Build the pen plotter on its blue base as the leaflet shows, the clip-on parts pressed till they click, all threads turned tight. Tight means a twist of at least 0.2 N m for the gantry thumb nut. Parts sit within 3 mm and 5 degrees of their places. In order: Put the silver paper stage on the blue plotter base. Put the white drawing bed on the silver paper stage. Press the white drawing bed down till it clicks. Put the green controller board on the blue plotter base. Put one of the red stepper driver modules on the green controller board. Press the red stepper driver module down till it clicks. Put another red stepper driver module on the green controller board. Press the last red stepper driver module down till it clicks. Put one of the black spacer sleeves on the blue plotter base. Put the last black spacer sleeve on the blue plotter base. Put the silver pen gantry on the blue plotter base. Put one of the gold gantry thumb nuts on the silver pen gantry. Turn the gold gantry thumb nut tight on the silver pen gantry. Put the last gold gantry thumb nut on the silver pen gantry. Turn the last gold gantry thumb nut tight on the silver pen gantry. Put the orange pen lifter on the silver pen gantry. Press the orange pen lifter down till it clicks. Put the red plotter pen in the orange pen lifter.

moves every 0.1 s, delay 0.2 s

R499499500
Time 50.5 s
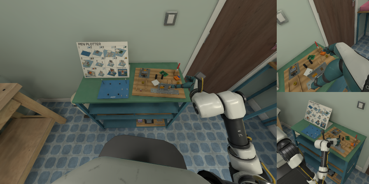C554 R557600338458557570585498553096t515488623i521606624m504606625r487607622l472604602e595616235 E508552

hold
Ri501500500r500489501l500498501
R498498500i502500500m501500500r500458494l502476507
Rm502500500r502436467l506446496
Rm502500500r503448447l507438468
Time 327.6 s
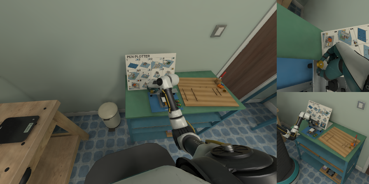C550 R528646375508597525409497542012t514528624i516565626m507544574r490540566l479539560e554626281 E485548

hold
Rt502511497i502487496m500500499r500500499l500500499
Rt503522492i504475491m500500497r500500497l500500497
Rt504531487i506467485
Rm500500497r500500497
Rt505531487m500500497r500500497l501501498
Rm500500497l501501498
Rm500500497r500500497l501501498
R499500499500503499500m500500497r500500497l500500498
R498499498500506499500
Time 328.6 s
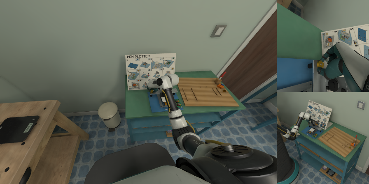C550 R528646375508597525409497542007t514531624i516563625m507544569r490540561l479540555e554626281 E485548

R498499498500508500500m500500497r500501497l500500498
R498499498500509500500
R498499498500509500500t507531487m500500497l500501498
R498499498500508500500
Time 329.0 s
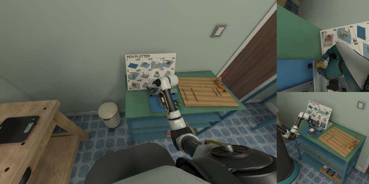C550 R528646375510597524413497549007t513531624i517562625m507544566r491540559l479540553e552626280 E485548

R498499499500508500500t509531487m500501498r499501499
R498499499500508499500
R499499498500505499500t511531486i504470486r499501499l500501499
hold
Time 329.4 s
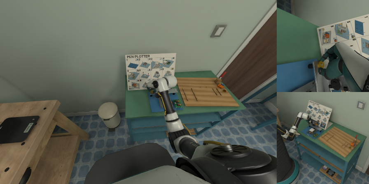C550 R527646375513597523419497559008t510531624i517562625m507544563r490541557l479541551e549628278 E485548

hold
R499499498500503500500t513532486i504471487r500501500
R499499498500506500500
R499499498500507499500
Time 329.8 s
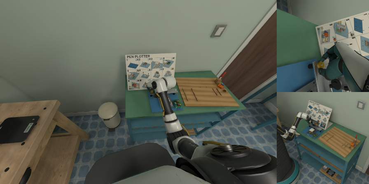C550 R527646374514597522422497562008t510530624i517562625m507545563r490542556l478542551e548628278 E485548

R499499498500506499500
Rt515533486
hold
hold
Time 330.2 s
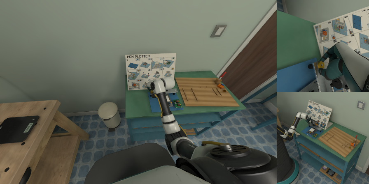C550 R527646374515596521427497568008t509530624i516562625m507545563r490543556l478542551e545629277 E485548

R499499498499503499500
R499499498499505499500t517533485i505472487
R499499498500506500500
R498499497500506500500
hold
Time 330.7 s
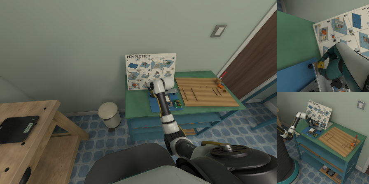C550 R527646374516596520429497570008t510530624i515562625m507545563r490543556l478542551e544629276 E485548

hold
R498498498500500500500
hold
hold
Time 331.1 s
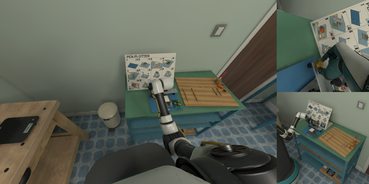C550 R528646374518596520433497574007t512532623i515562625m507545563r490543556l478542551e542629275 E485548

R497498497t513530487i506472488
Rt511526489i504476490
R495498496t505511497i502489497
R494498495t500499500i500501500
R494498495499500501500t500497500i500503500
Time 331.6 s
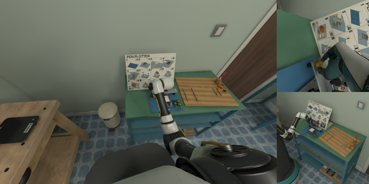C550 R528646375518596520432497574007t514532623i515562625m507545563r490543556l478542551e543629276 E485548

Rt501496500i500504500
Rt503495500i500505500m500499504r500500503l500499503
R499499499m500498507r500499504
Rt502498500i500502500m500498508r500498507l501498506
